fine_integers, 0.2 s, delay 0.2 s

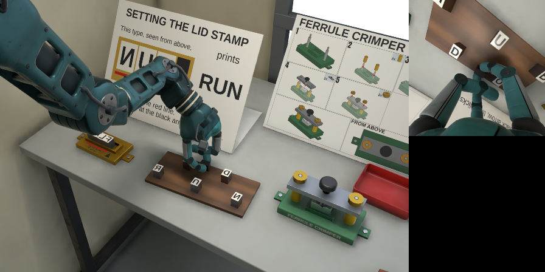R 502 -32 35, 2 -18 -98, -19 97 -18, 25, tips 0 30 106, 14 8 153, -14 8 153. Camera -122 -456 779, 62 43 -66, 56 -83 -1
50234,-3181,3528,-2955,31081,-2788,2468,0,2985,10646,1388,801,15298,-1390,802,15323

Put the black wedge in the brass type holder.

50236,-3188,3523,-2954,31081,-2789,871,0,2978,10646,400,250,14859,-333,170,14827
